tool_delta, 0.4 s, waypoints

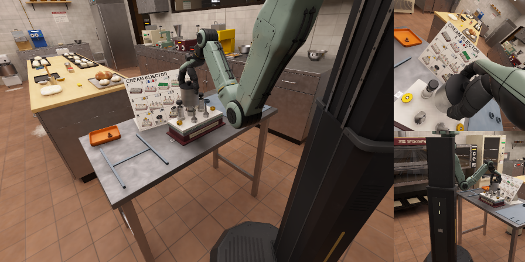R -56 310 904, 0 100 0, -64 0 77, 85, tips 19 5 149, 30 109 150, 8 109 150, -13 51 67. Base. Camera 535, -3 53 85, 100 6 0

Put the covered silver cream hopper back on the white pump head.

R501499501500500500485t501521500i499490500m500490499r500500500 B500500500
